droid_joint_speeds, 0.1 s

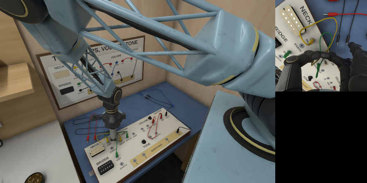R joints -28 65 -33 121 -85 -30 149, 557 -20 64, 0 0 -100, 63 -78 0, 0, tips 0 -12 158, 30 95 176, 0 6 160, -30 102 174. Torso joints 776. Base. Camera 182 341 724, 44 -68 -59, -84 -55 2

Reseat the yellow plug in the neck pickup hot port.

[0.00, 0.00, 0.00, 0.00, 0.00, 0.00, 0.00, 1.00, 0.000, 0.000, 0.000, 0.000, 0.000, 0.000, 0.000, 0.000, 0.000, 0.000, -0.029, 0.023, 0.000, 0.000, 0.000, 0.00]
